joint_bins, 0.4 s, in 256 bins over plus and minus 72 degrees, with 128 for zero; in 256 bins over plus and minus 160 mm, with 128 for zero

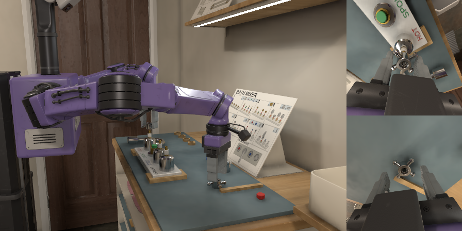R joints 108 53 65 90 -50 -95 -74, 550 -300 58, 0 0 -100, 68 73 -1, 65. L joints 106 41 86 119 -41 -109 -19, 403 95 137, 0 0 -100, -76 65 0, 44. Torso joints 719. Base. Camera 226 -1140 395, 22 96 -17, 98 -22 -1

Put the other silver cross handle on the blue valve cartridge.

127 128 127 128 126 131 131 176 126 128 128 128 125 129 127 93 128 128 128 128
